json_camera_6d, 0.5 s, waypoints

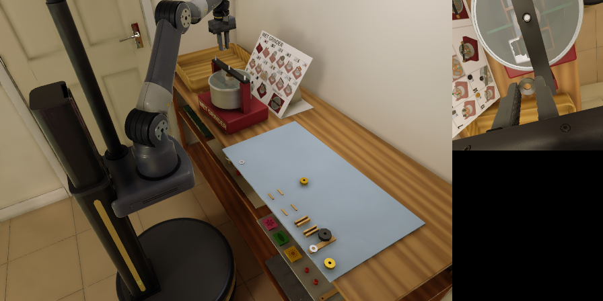R -10 -464 1368, 8 76 65, -86 37 -34, 21. Base. Camera 841, -7 -76 -65
{"arm": {"position": [-0.010, -0.464, 1.368], "rotation": [0.497, 0.533, -0.685, -0.864, 0.374, -0.336], "gripper": 0.021}, "base": [0.000, 0.000, 0.000]}

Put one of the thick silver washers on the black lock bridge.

{"arm": {"position": [-0.054, -0.473, 1.401], "rotation": [0.505, 0.529, -0.682, -0.860, 0.378, -0.343], "gripper": 0.000}, "base": [0.000, 0.000, 0.000]}
